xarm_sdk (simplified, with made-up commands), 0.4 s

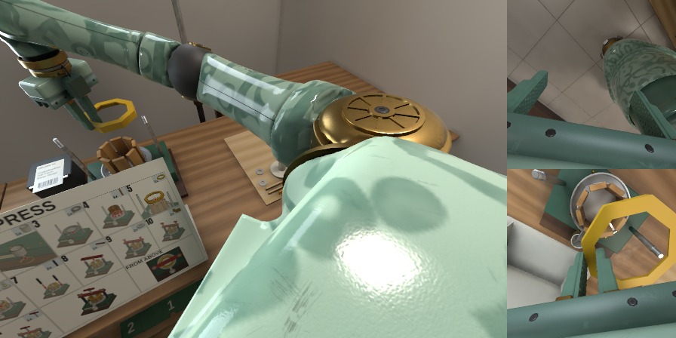R 607 -246 1102, 0 0 -100, 17 -99 0, 14. L 154 337 781, -1 0 -100, 0 -100 0, 110. Base. Head -63 51. Camera 88 -68 1408, 29 -57 -77, -89 -46 0
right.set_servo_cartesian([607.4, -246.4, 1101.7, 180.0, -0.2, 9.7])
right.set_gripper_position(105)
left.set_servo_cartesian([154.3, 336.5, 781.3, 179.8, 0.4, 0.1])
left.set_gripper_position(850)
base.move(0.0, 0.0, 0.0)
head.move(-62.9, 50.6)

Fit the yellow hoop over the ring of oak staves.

right.set_servo_cartesian([635.5, -221.8, 1027.0, 180.0, -0.8, 9.7])
right.set_gripper_position(0)
left.set_servo_cartesian([154.0, 336.3, 781.4, 179.7, 0.4, 0.1])
base.move(-0.1, -0.1, 0.0)
